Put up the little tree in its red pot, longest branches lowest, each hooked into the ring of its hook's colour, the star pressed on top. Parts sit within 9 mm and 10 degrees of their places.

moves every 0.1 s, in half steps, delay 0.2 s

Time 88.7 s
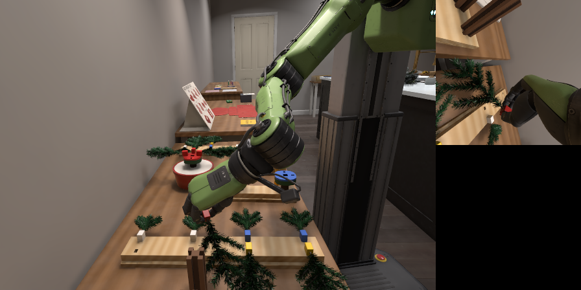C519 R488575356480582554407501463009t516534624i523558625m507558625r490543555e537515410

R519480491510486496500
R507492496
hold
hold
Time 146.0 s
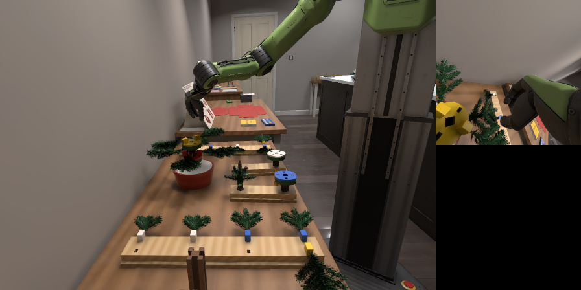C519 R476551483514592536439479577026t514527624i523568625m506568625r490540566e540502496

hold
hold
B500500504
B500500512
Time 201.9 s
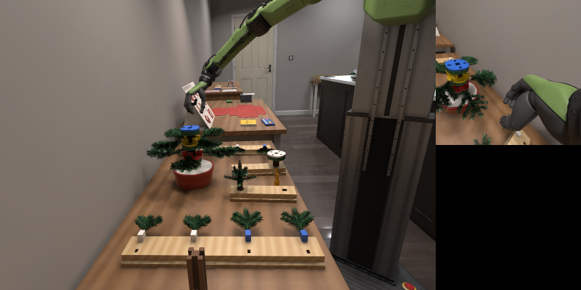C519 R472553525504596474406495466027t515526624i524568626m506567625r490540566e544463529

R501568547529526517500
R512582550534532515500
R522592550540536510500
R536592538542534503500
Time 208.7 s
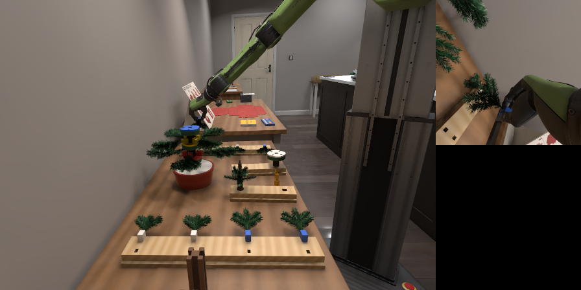C519 R472564540499582557400496504009t515534624i524557626m506558625r490542556e553477521

R460438445516516500500
R460436431510516499500
R466444413500512500500
R471456400491508502500
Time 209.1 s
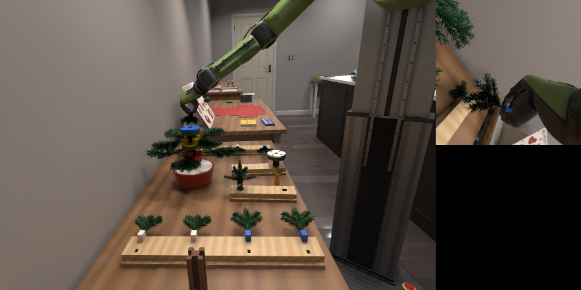C519 R463552531506575566401496513009t515534624i524557626m506558625r490542556e547477515

R478472394486504505500
R481482391481500506500
R487488391480496504500
R490492389477494504500
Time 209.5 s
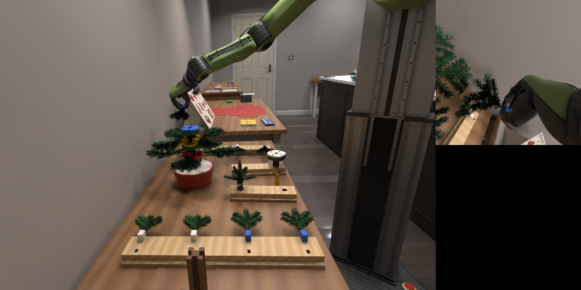C519 R458544510507580560402495519009t515534624i524557626m506558625r490542556e542479507

R493494386476494506500
R497494388476494506500
R503496391477492504500
R508498394477492504500
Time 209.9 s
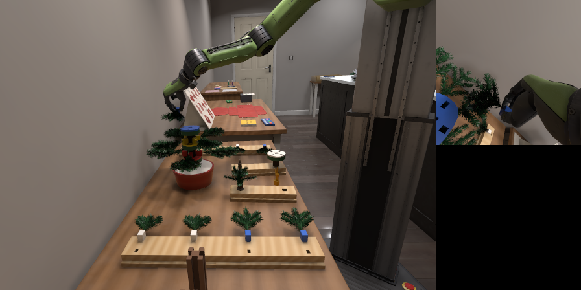C519 R455543486502589546401494516009t515534624i524557626m506558625r490542556e540484500

R516504406479492503500
R523508424482494500500
R526510442487496498500
R525510459490498498500
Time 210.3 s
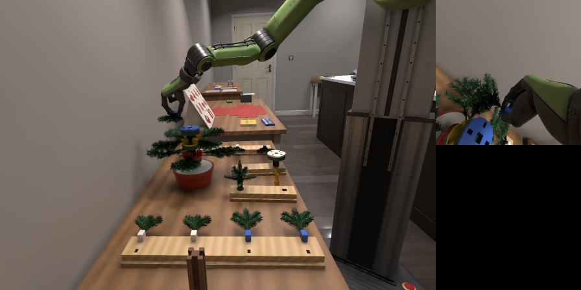C519 R457543465498595532401494511009t515534624i524557626m506558625r490542556e542488493

R516508478
hold
hold
hold
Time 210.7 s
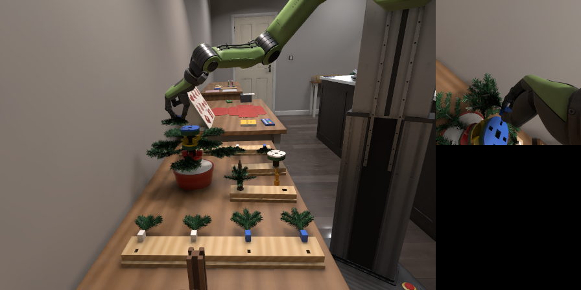C519 R461545458498596527401495510009t515534624i524557626m506558625r490542556e544491490

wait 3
R519502497498500501500
R534506497497500500500
R538512498497500500500
R528514499497500500500
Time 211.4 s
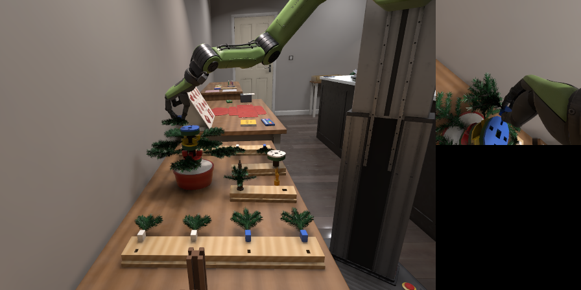C519 R462545457498597526401495510009t515534624i524557626m506558625r490542556e545492491

R516512497497500500500
R506512498
R500512497499500498500
R500514500
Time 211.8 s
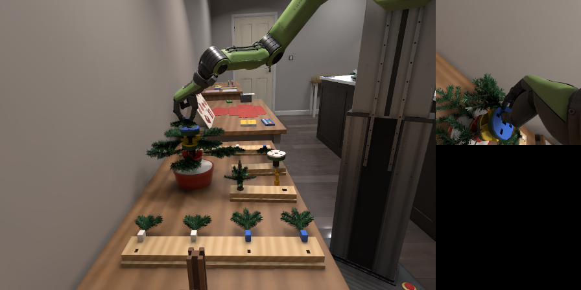C519 R469547457498597524401496510009t515534624i524557626m506558625r490542556e548493494

R500510500
R500504500
hold
hold
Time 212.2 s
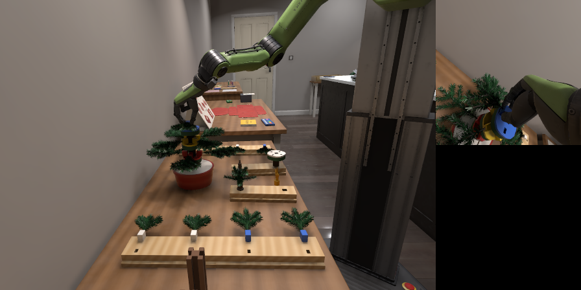C519 R469550457499597523401497510009t515534624i524557626m506558625r490542556e548493494

R500504500498500501500
R500510500
R501512502499498498500
R500510500
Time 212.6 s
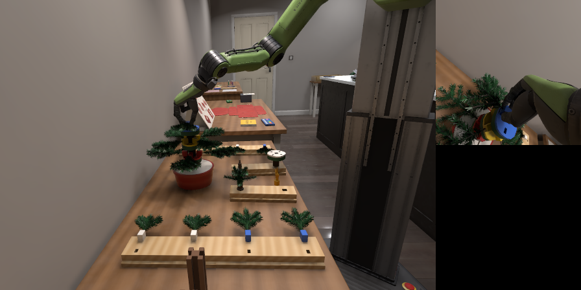C519 R468550457499597523401496510009t515534624i524557626m506558625r490542556e549493494

hold
Rt501516495i498491497m500494497r500501500
Rt500505499i499497499m500498499
Rt500499500i500501500m500501500r500499500
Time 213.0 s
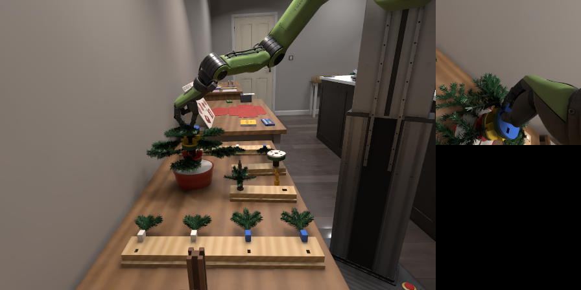C519 R468552457499597522400497509009t515534624i524557626m506558625r490542556e549494493

R500500500t500498500i500502500m500502500r500499500
Rt500497500i500504500m500503500
Rt500496500i500504500m500504500
Rt501494500i500508500m500506500r500499504
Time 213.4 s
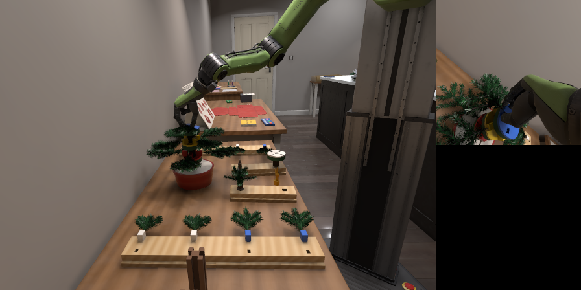C519 R468552457499597522400497509013t514532625i524559626m506559626r490542556e549494493

Rt501497500i500506500r500499507
Rr500499508
Rr500499506
R502498499
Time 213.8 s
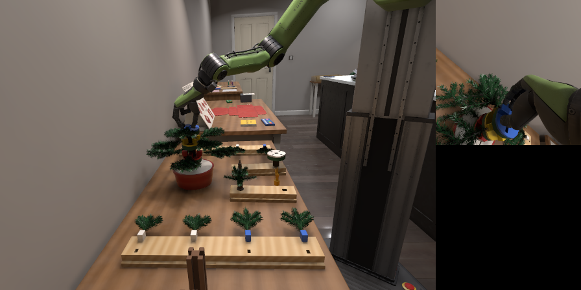C519 R468552457499597522400497509024t515527625i524566626m506565626r490541559e549494493

R502488499501500502500i500499500r500500502
R502476499
R500470500503502503500
R502470499503500503500t500499500i500501500m500502500
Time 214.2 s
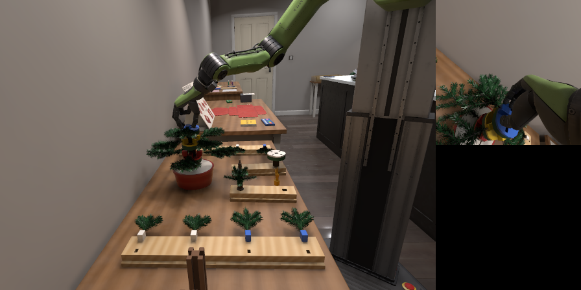C519 R469551457499597523400497509025t515527625i524567626m506566626r490540565e549494493

R505468493502494506500
R507468486499486508500
R508478479498480510500
R510490475497478508500
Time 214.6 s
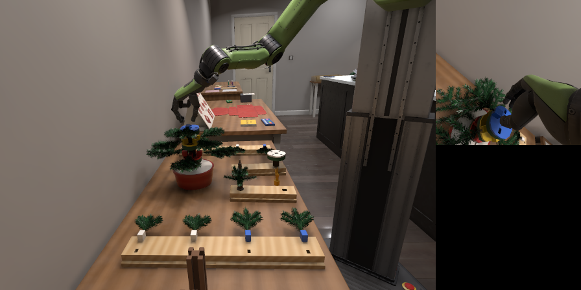C519 R469545457496597524401494508026t515526625i524567626m506567626r490540566e548492496

R508498482497486505500
R503500492498494501500
hold
hold
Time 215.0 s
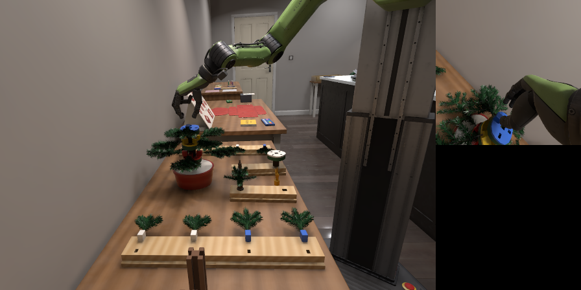C519 R470542453487597521401488495027t515526625i524567626m506568626r490540566e550491500

R500500500 B500500499
B500500493
B500500482
B500500467
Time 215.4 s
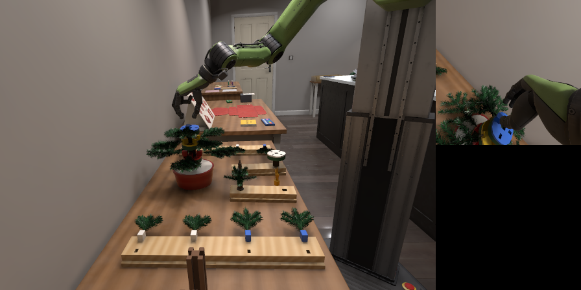C519 R470542453487597521401488495027t515526625i524567626m506568626r490540566e550491500

R500500503 B500500454
R501500504 B500500444
B500500435
R501498502 B500500428
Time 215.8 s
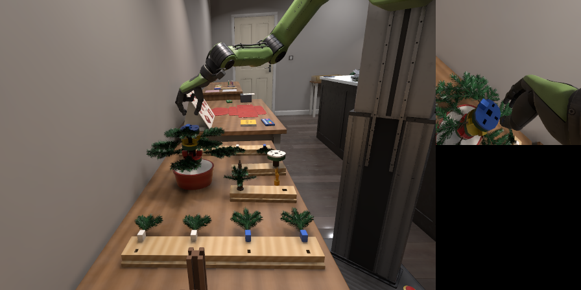C519 R471542470490597522401488505027t515526625i524567626m506568626r490540566e554491507

R501498502 B500500423
B500500421
R501500502500500500500 B500500422
B500500425
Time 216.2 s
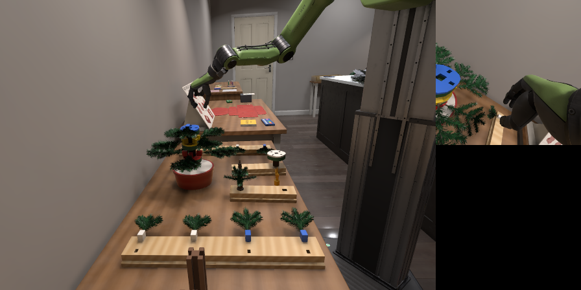C519 R479542505495597524404488526027t515526625i524567626m506568626r490540566e568491523

B500500431
R499498498 B500500438
B500500447
R499498498 B500500459
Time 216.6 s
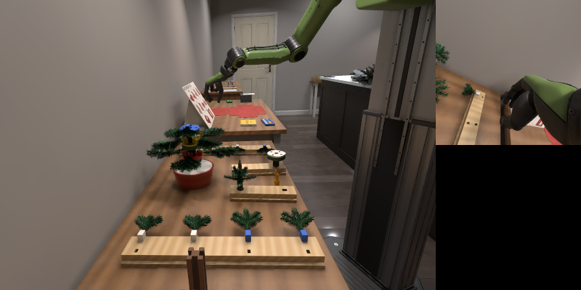C519 R495542538500597524412488546027t515526625i524567626m506568626r490540566e585491537

B500500472
R497498497 B500500486
hold
R497500497
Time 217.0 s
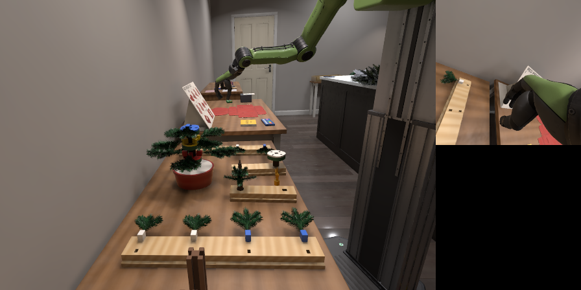C519 R505542553502597524417488555027t515526625i524567626m506568626r490540566e597491543

R500500497500500500500
hold
hold
hold
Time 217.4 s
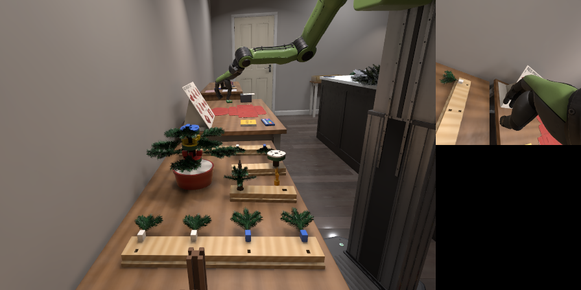C519 R505542552502597524417488555027t515526625i524567626m506568626r490540566e597491543

R502504499
R509522495499494498500
R519544491497488500500
R532562488496482498500
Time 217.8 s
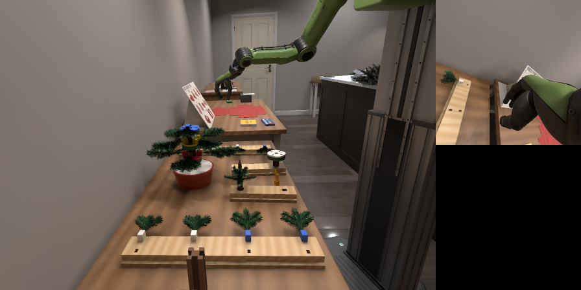C519 R505542552502597524417488555027t515526625i524567626m506568626r490540566e597491543

R544574483495478497500
R552582478493476498500
R561586476492476499500
R568584475490478498500
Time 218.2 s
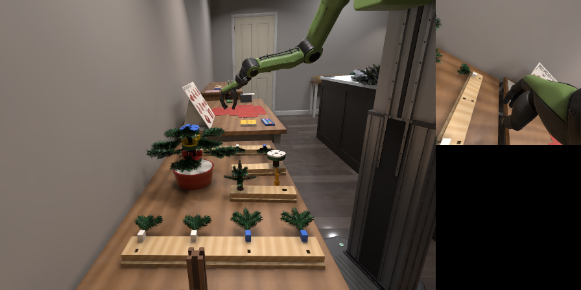C519 R512556549501598521410491543027t515526625i524567626m506568626r490540566e604493542

R574580475490478498500
R578576474490478498500
R584570474490478501500
R587566474490480501500
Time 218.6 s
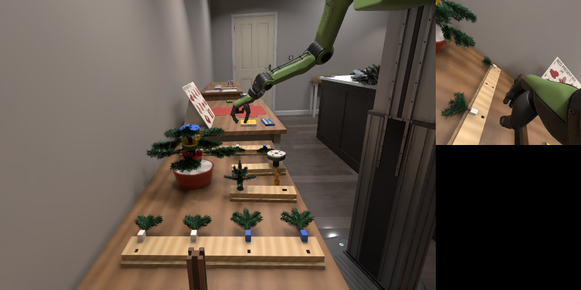C519 R526573544499599515404495528027t515526625i524567626m506568626r490540566e615495540

R585560476490484501500
R575550474490486501500
R563542474493488501500
R547536477494492500500
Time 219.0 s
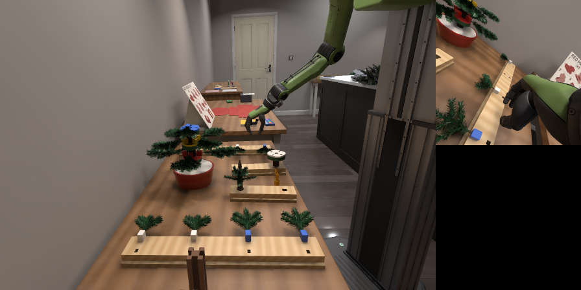C519 R544587539497600507401496515027t515526625i524567626m506568626r490540566e627495538

R532528482
R518516490499498498500
R507506496
hold
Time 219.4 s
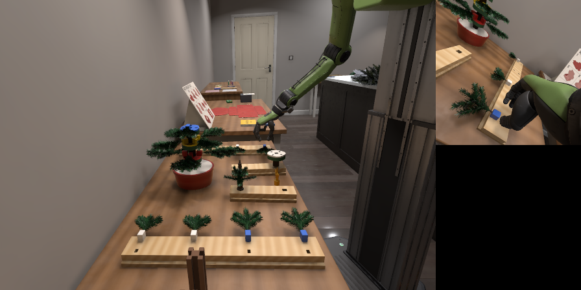C519 R552594534497600504401496510027t515526625i524567626m506568626r490540566e632497534

hold
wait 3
R498516491
R497532484
R497536487
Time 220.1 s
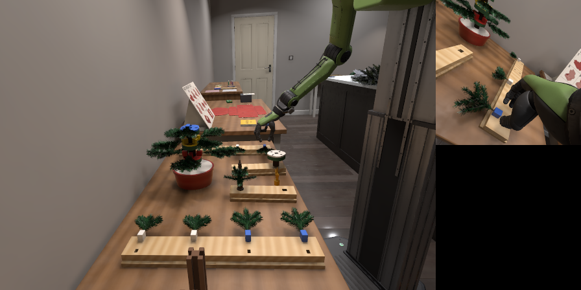C519 R553594534497600504401496510027t515526625i524567626m506568626r490540566e632497534

R499530493t500505500i500493500m500495500
R499518498t500506500m500494500
Rt500506500i500492500
R500500500t500505499i500492499m500494499
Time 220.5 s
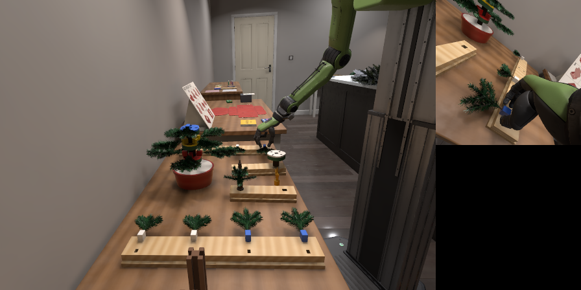C519 R552601532497600504401497510022t515528625i524564626m506566626r490540566e629501528

Rt500505500i500492500m500494500
Rt500503500i499498499
Rt500501500i499496499m501500500
Rt501508497i498494497m500497497r500500499
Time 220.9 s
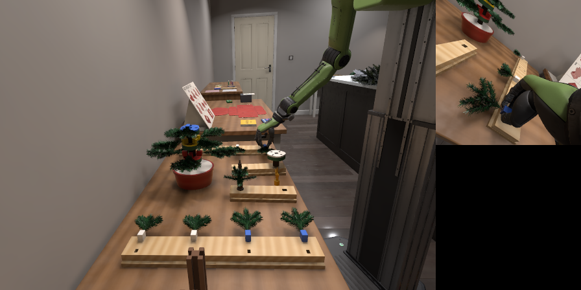C519 R552601532497600504401496510011t515533625i525557627m506559626r490540566e629501528

Rt502515495i498491497m500493496r500500497
R500500500t502520492i498489496m499491495
R500498500t502519493r500500497
R500490500t502519493i498488496m499491496r500500497
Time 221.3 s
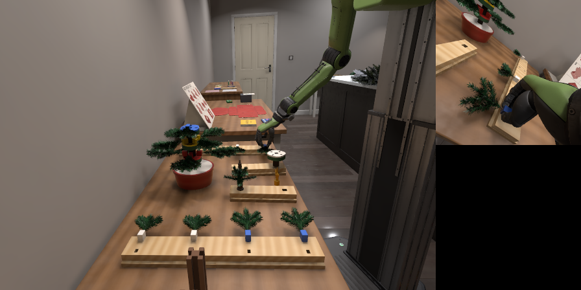C519 R552601532497600504401496510009t515534624i524556626m506559625r490540564e629501528

R500482500
R500478500r500500497
R501476502
R503474500r500501497
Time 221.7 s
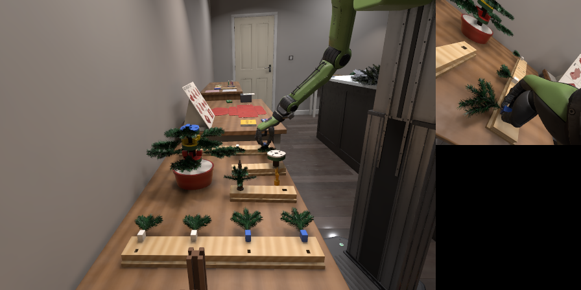C519 R552599532497600504401496510008t515534624i525556626m506558625r490540561e630501529

R498472501
R488470508499506498500
R471468518499516496500t504520493r500501498
R449470536500528494500
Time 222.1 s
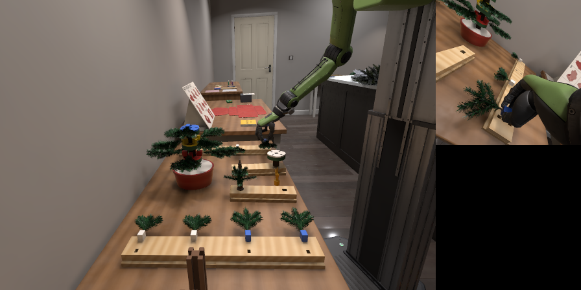C519 R552594532497600504401497510009t514534624i525556626m506558625r490541558e632498532

R431472552502540493500
R422468566502550493500
R420466570503556495500
R422460572503558497500
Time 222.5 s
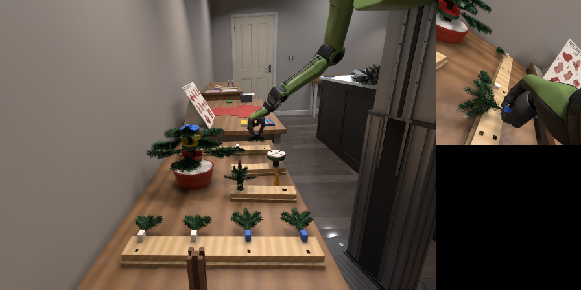C519 R541587541502600504406501533009t514534624i525556626m506558625r490542556e626497536

R427454572504558499500
R436448570504556502500
R443446566503556503500
R449440563504556505500
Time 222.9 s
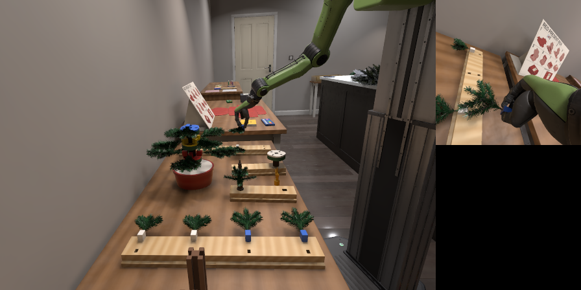C519 R526579555506600504427501569009t514534624i525556626m506558625r490542556e610498537

R457438560504556505500
R462434557504558505500
R470434553504558505500
R477430550504556507500t505520493i496487495r500501500
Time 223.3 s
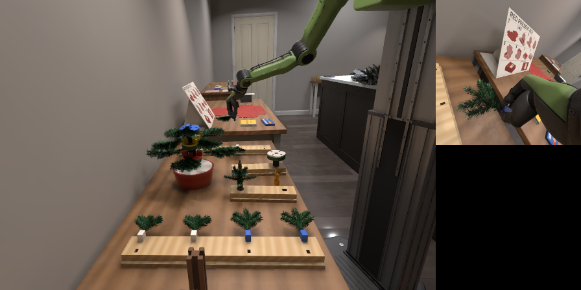C519 R516567568504600504461498592009t514534624i525556626m506558625r490542556e596495538

R484430546504556507500
R493434541504552505500
R496438535504548505500
R501448528504542505500
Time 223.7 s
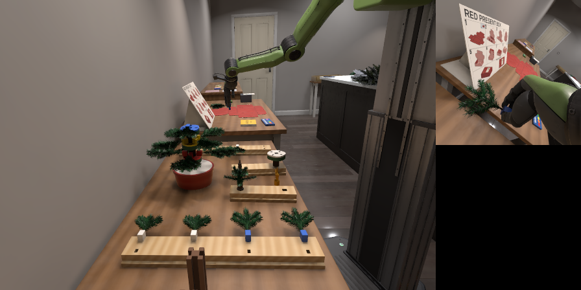C519 R511553578501600505502495600009t515534624i524557626m506558625r490543556e583490538

R504458520503532503500m500493497
R505476512503518500500
R503490503
R502498499
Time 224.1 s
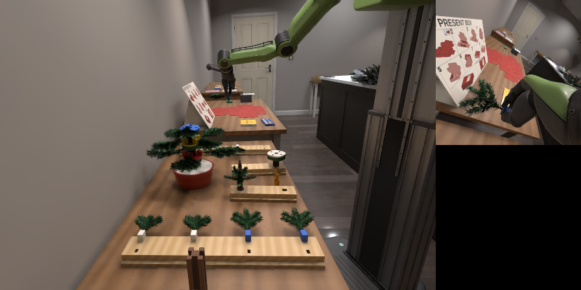C519 R511543584501600507529493595009t515534624i524557626m506558625r490543556e576485539

R500500500500500500500
hold
R499500498
hold
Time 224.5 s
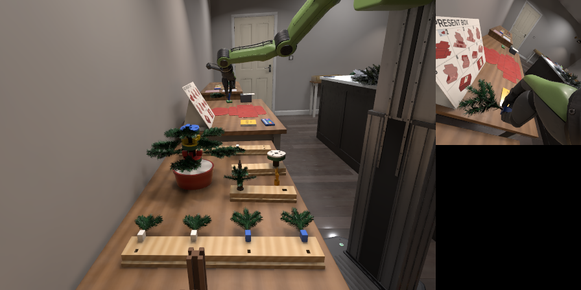C519 R511543584501600507530493595009t515534624i524557626m506558625r490543556e575485539

hold
B500500503
B500500510
B500500522
B500500535
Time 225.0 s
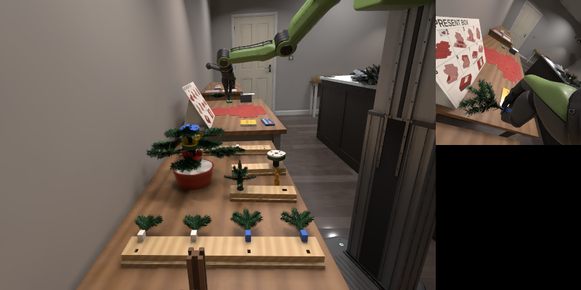C519 R511543584501600507530493595009t515534624i524557626m506558625r490543556e575485539

R499498496 B500500546
R499498496 B500500556
B500500564
R500500497 B500500571
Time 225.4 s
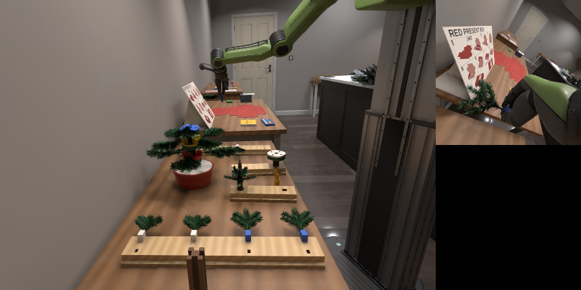C519 R499543572500600507521493597009t515534624i524557626m506558625r490543556e567485533

B500500576
B500500579
R499498498 B500500581
R499498498500498500500 B500500582
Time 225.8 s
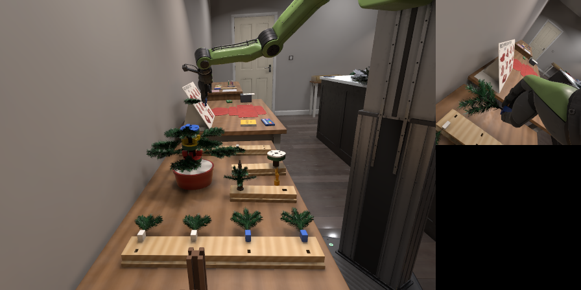C519 R477543541499600507501493600009t515534624i524557626m506558625r490543556e552485517

B500500580
B500500575
B500500569
R501500502 B500500562
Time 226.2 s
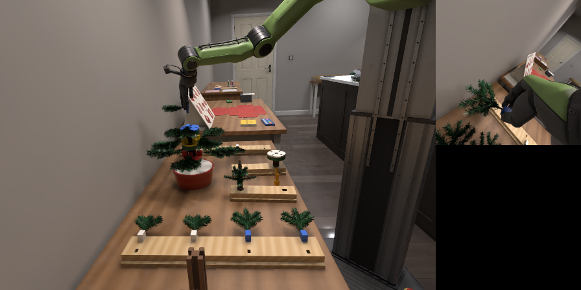C519 R460543500497600507477493597009t515534624i524557626m506558625r490543556e538485495

B500500553
B500500543
B500500532
R500500503 B500500520
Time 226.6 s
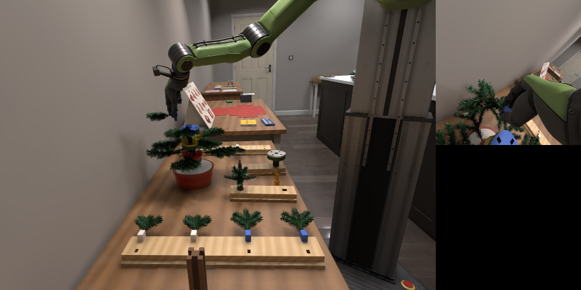C519 R454543467496600506460493591009t515534624i524557626m506558625r490543556e532485476

R500500503500502500500
R500500503
hold
R500500500
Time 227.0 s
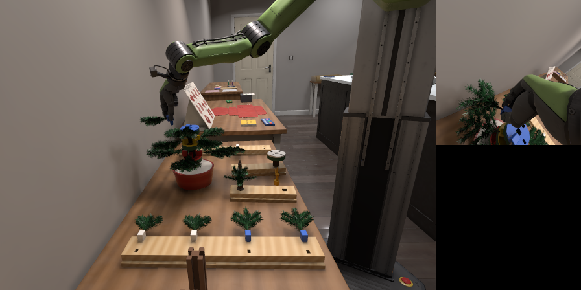C519 R454543455496600506454493588009t515534624i524557626m506558625r490543556e530485469

hold
hold
R508500512502510499500
R515500526505522496500
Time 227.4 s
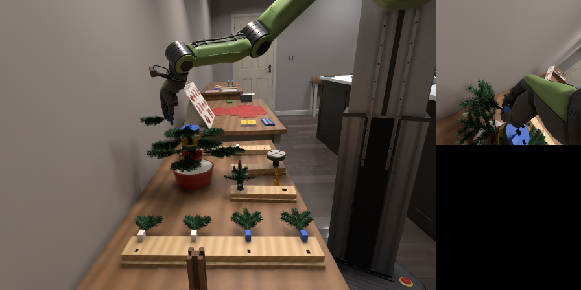C519 R454543456496600506454493589009t515534624i524557626m506558625r490543556e530485469

R519496537507530496500
R523492541509536495500
R526486541510542496500
R527482537510544499500
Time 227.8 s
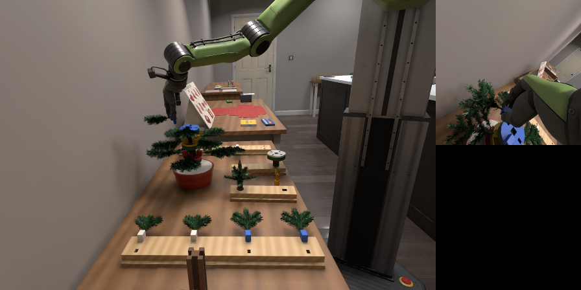C519 R456543460499600509466491594009t515534624i524557626m506558625r490543556e530484468

R522482528510540502500
R517486517507534505500
R513492502502526506500
R510498494500520506500
